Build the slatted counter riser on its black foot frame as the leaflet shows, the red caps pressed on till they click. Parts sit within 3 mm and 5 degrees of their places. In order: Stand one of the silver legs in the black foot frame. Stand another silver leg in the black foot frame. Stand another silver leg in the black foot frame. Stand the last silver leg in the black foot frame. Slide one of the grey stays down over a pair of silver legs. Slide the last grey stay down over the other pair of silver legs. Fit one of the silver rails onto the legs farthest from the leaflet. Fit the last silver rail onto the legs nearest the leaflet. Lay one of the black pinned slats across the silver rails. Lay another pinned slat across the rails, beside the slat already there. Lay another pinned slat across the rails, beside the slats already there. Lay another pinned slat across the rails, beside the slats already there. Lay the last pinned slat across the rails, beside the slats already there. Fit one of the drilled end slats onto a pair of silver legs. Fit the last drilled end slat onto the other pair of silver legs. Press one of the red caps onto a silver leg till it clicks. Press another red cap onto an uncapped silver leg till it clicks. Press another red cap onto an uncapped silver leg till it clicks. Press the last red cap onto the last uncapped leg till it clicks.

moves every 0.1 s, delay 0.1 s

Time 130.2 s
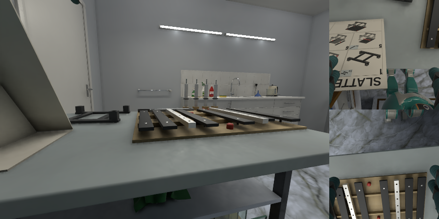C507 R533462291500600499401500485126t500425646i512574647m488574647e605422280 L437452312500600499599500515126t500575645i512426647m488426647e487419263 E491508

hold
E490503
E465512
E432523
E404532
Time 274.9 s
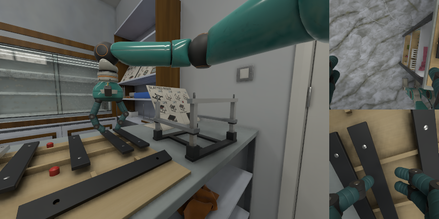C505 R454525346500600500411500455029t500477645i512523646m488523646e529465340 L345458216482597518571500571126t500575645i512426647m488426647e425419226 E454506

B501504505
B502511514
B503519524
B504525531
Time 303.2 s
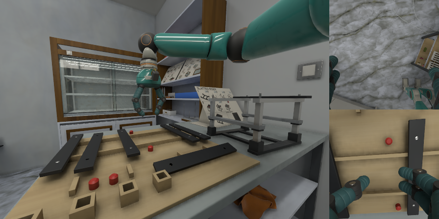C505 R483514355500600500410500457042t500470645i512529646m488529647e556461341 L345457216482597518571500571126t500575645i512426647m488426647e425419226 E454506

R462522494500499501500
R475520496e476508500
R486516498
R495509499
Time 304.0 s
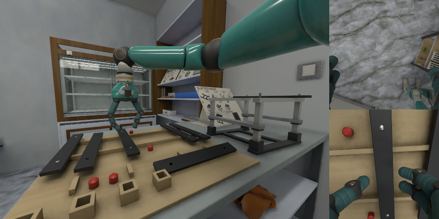C505 R466525352500600500410500456042t500470645i512529646m488529647e540467342 L345457216482597518571500571126t500575645i512426647m488426647e425418226 E454506

R500516501
R499521500
R499522500501499500500
R500520501
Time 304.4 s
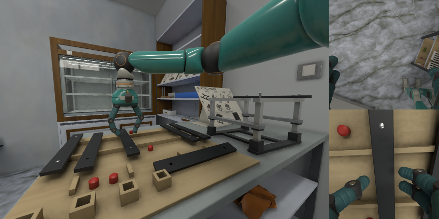C505 R465531352500600500411500455042t500470645i512529646m488529647e540470342 L345457216482597518571500571126t500575645i512426647m488426647e425419226 E454506

R500514500
R500508500
hold
R500500500
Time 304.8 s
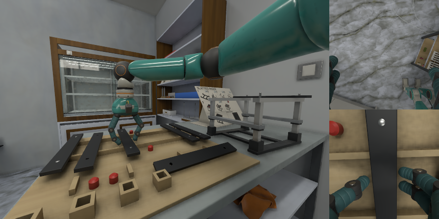C505 R466537352500600501411500454042t500470645i512529646m488529647e540473342 L345457216482597518571500571126t500575645i512426647m488426647e425419226 E454506

hold
Rt500504500i500496500m500495500
Rt500505500i500495500m500494500
hold
Rt500505500i500495500m500494500
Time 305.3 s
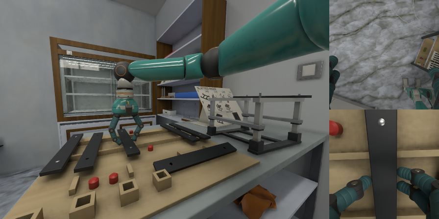C505 R466538352500600501411500454035t500473645i512525646m488525647e540473342 L345457216482597518571500571126t500575645i512426647m488426647e425419226 E454506

Rt500501500i500499500m500499499
Rt500505498i500496499m500495498
Rt500510497i500493498m500492497
Rt500514496i500490497m500489497
Rt500513496
Rt500513496m500489497
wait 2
R500490500
R502479500
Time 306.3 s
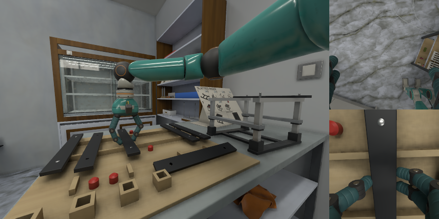C505 R466537352500600501411500454031t500476645i512524646m488524646e540473342 L345457216482597518571500571126t500575645i512426647m488426647e425419226 E454506

R509470501500500499500
R519467503e516481500
R528465504500501499500e526478499
R535466505501501499500
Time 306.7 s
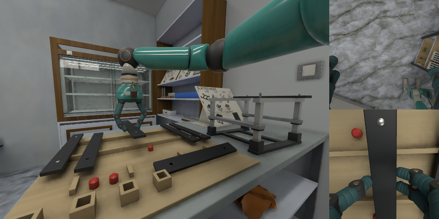C505 R471524353501600501411501454031t500476645i512524646m488524646e544467342 L345457216482597518571500571126t500575645i512426647m488426647e425419226 E454506

R539469506501501499500
R541471506500501498500
R542472506500501498500
R543474507500501498500
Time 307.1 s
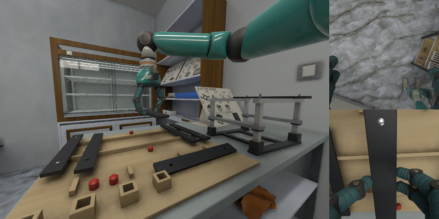C505 R489511356502600502410503456031t500476645i512524646m488524646e559460340 L345458216482597518571500570126t500575645i512426647m488426647e425419226 E454506

R544477507500501498500
R545479507501501498500
R546480507501501498500
R546480507500501498500
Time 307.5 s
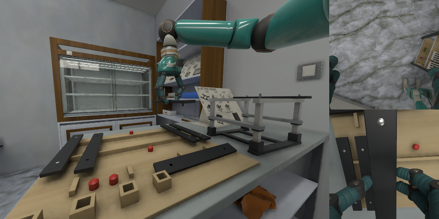C505 R508500359505600503410506457031t500476645i512524646m488524646e574454336 L345458216482597518571500571126t500575645i512426647m488426647e425419226 E454506

R546482507500502498500
R547484507501502498500
R547485507501501498500
R548486507501501498500
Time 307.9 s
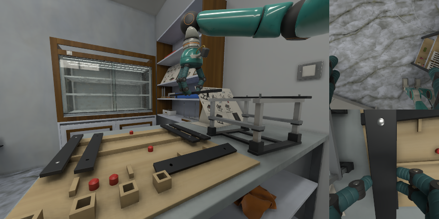C505 R529493362507600504409508459031t500476645i512524646m488524646e589450327 L345458216482597518571500571126t500575645i512426647m488426647e425419226 E454506

R548488507501501498500
R548489507500501498500
R549491508500501498500e521496478
R549492508501501498500e519498479
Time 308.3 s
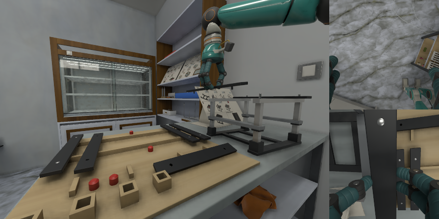C505 R551487365510599504409511461031t500476645i512524646m488524646e600445317 L345458216482597519571500571126t500575645i512426647m488426647e425419226 E454506

R549494508501501498500
R549495508501502498500
R550497508501502498500
R550499508501501498500
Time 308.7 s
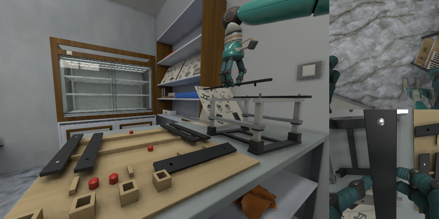C505 R573484369513599505408514463031t500476645i512524646m488524646e608444307 L345457216482597518571500571126t500575645i512426647m488426647e425419226 E454506

R549502507501501498500
R548504508501501498500
R545507507501501498500
R539509506501501498500
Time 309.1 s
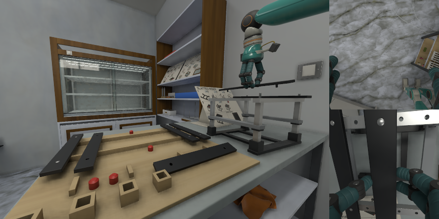C505 R595486372515599506408516464031t500476645i512524646m488524646e612442300 L345457216482597519571500571126t500575645i512426647m488426647e425419226 E454506

R529509505
R518509503
R508505501
hold
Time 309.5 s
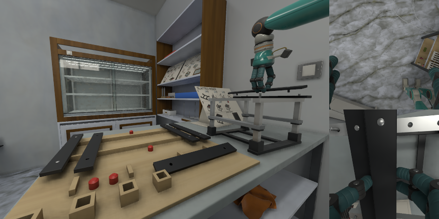C505 R606490373517598506408518465031t500476645i512524646m488524646e614442297 L345457216482597518571500571126t500575645i512426647m488426647e425419226 E454506

R500500500501501499500
hold
R500500500500500500500
hold
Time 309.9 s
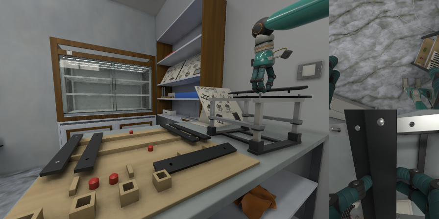C505 R606490374518598507408519466031t500476645i512524646m488524646e614442297 L345457216482597518571500571126t500575645i512426647m488426647e425419226 E454506

hold
hold
R499501500e502504500
R499503500501500500500
R499505500502499500500
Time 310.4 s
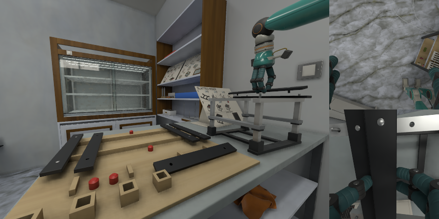C505 R606490373517598507408519465031t500476645i512524646m488524646e614443297 L345457216482597518571500571126t500575645i512426647m488426647e425419226 E454506

R499505500502499501500
R499504500
R499504500
R499505500
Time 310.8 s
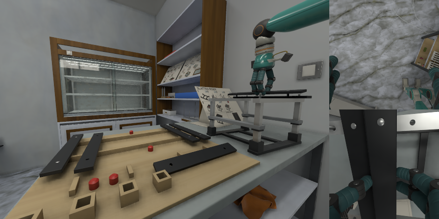C505 R606492374517598509408519465031t500476645i512524646m488524646e615443296 L345458216482597518571500571126t500575645i512426647m488426647e425419226 E454506

R499505500
R500504500
R500504500
R500505500
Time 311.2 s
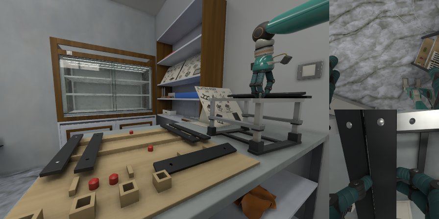C505 R606494374517598509408519465031t500476645i512524646m488524646e615443296 L345458216482597518571500571126t500575645i512426647m488426647e425419226 E454506

R500500500
hold
hold
hold
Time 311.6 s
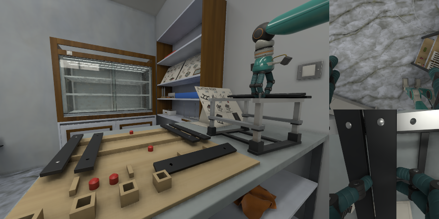C505 R606495374517598509408519465031t500476645i512524646m488524646e615443296 L345458216482597518571500571126t500575645i512426647m488426647e425419226 E454506

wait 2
Rt500512496m500490498
Rt500506498i500495499m500495499
Rt500499500i500501500m500500499
Rt500498500i500502500m500502500
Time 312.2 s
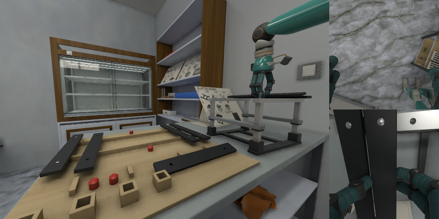C505 R606495374517598509408519465032t500475645i512524646m488524647e615443296 L345458216482597518571500571126t500575645i512426647m488426647e425419226 E454506

Rt500497500i500503500m500503500
Rt500497500i500503500m500503500
Rm500503500
Rt500498500i500502500
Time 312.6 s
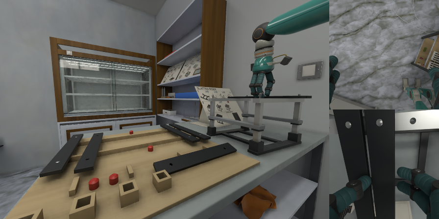C505 R606495374516598509408519465039t500471645i512527646m488527647e615443296 L345458216482597518571500571126t500575645i512426647m488426647e425419226 E454506

hold
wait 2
R500490500
R499481499
R492481497
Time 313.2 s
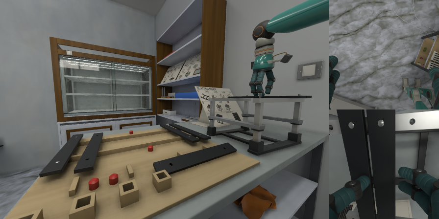C505 R606492374516598509408519465041t500470645i512529646m488528647e615443296 L345458216482597518571500571126t500575645i512426647m488426647e425419226 E454506

R482486495
R468492493499499501500
R457496491
R452500489499499501500
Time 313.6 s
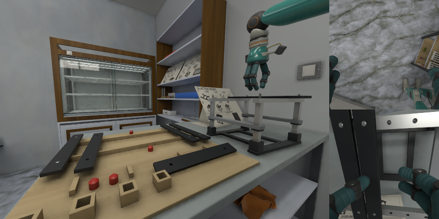C505 R595487371515598509408518464041t500470645i512529646m488528647e614442297 L345458216482597518571500571126t500575645i512426647m488426647e425419226 E454506

R451502488
R450503488499499502500
R450504488
R450505488499499502500
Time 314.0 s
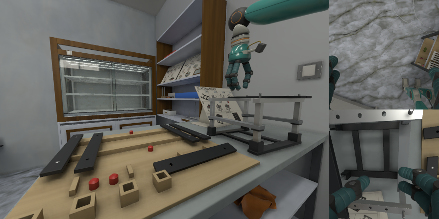C505 R573488366514599508409516463041t500470645i512529646m488528647e611442302 L345458216482597518571500571126t500575645i512426647m488426647e425419226 E454506

R451506488
R451506488499500502500
R450506489499499502500
R450506489
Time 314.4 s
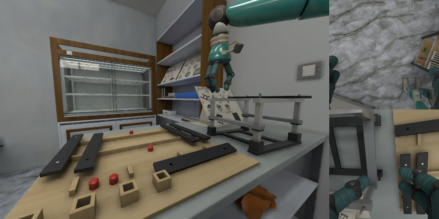C505 R551490361511599507408513462041t500470645i512529646m488528647e605444311 L345458216482597518571500571126t500575645i512426647m488426647e425419226 E454506

R450507488499499501500
R450508488498499502500
R451508489
R451508489499499502500e466508524
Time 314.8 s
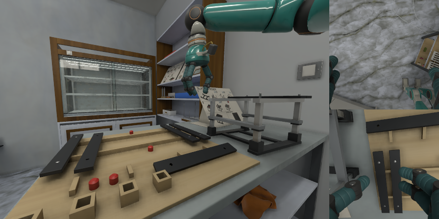C505 R528494356510599506409511460041t500470645i512529646m488528647e593448324 L345458216482597518571500571126t500575645i512426647m488426647e425419226 E454506

R451508489e463507522
R450508489499499502500e461507520
R450510488
R451509488
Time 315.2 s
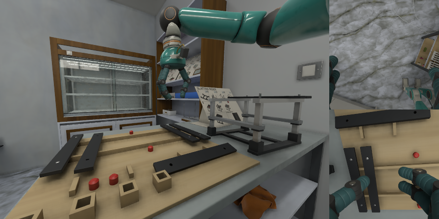C505 R506498351507600504409509459041t500470645i512529646m488528647e577452334 L345458216482597518571500571126t500575645i512426647m488426647e425419226 E454506

R451510489499499502500
R451511489
R451511488500499502500
R451511488500499502500e456506503
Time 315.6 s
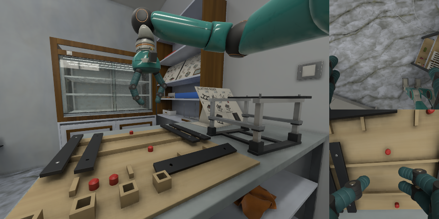C505 R484502346506600503409507458041t500470645i512529646m488528647e557456340 L345458216482597518571500571126t500575645i512426647m488426647e426419226 E454506

R451512489499499502500e456505500
R452513489
R452513488499499502500
R451514488
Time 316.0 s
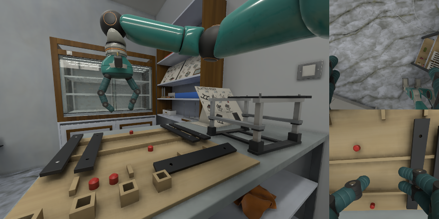C505 R463508341504600502410505457041t500470645i512529646m488528647e537459341 L345457216482597518571500571126t500575645i512426647m488426647e425419226 E454506

R452515489500499502500
R453517489500499502500
R454519489499499502500
R458521490
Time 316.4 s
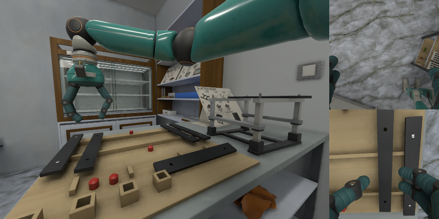C505 R441515336502600501410502456041t500470645i512529646m488528647e517464336 L345458216482597518571500571126t500575645i512426647m488426647e426419226 E454506

R464522492
R476520495500500502500
R488516498
R496509499
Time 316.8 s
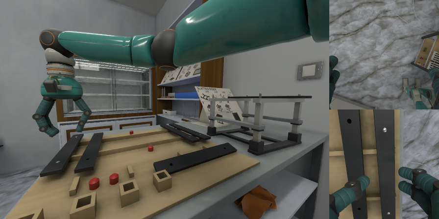C505 R428524333501600500410500455041t500470645i512529646m488528647e503469329 L345458216482597518571500571126t500575645i512426647m488426647e426419226 E454506

R499503500
hold
hold
R500507500e500500500
R500516501e500504500
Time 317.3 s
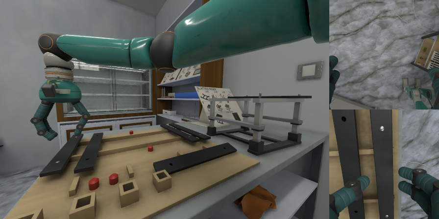C505 R427526333500600500411500455041t500470645i512529646m488528647e502470328 L345458216482597518571500571126t500575645i512426647m488426647e425419226 E454506

R500521501
R500524501
R499520501
R499514501
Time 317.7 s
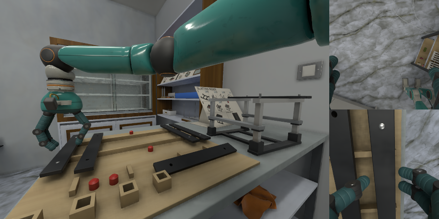C505 R427534333500600500411500455041t500470645i512529646m488528647e502474328 L345458216482597518571500571126t500575645i512426647m488426647e425419226 E454506

R500507500
hold
hold
hold
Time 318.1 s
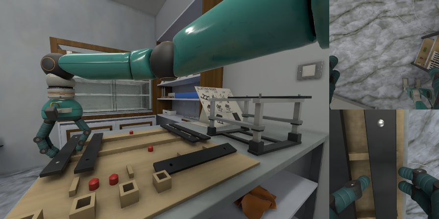C505 R427538333500600500411500455041t500470645i512529646m488528647e502476328 L345458216482597518571500571126t500575645i512426647m488426647e426419226 E454506

Rt500504500i500495500m500495500
hold
Rt500504500m500495500
Rt500504500i500495500m500495500
Rt500501500i500499500m500499500
Rt500505499i500496499m500496499
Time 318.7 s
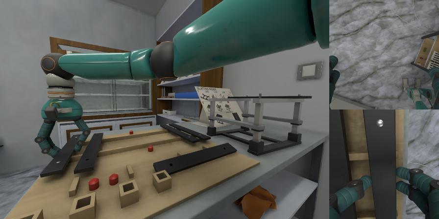C505 R427538333500600500411500455032t500474645i512524647m488524647e502476328 L345458216482597518571500571126t500575645i512426647m488426647e426419226 E454506

Rt500510497i500493498m500492498
Rt500513496i500490497m500490497
hold
Rt500513496i500490497m500489497
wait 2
R500490500
R502479501
R512472502
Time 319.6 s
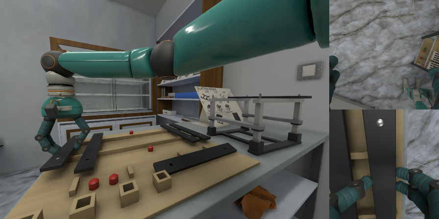C505 R427535333500600500411500455031t500475645i512523646m488523647e502475328 L345458216482597518571500571126t500575645i512426647m488426647e426419226 E454506

R523470504501500499500
R534471508
R541472510500500499500e538483519
R546476510500501498500e541483517
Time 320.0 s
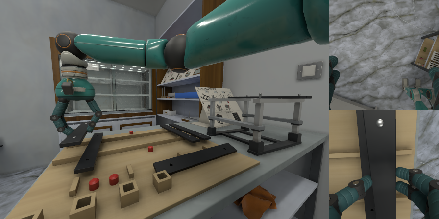C505 R439522336500600501411501455031t500475645i512523646m488523647e511469333 L345458216482597519571500571126t500575645i512426647m488426647e426419226 E454506

R547477510
R547479510500501498500
R548480511500501498500
R548481511501501498500
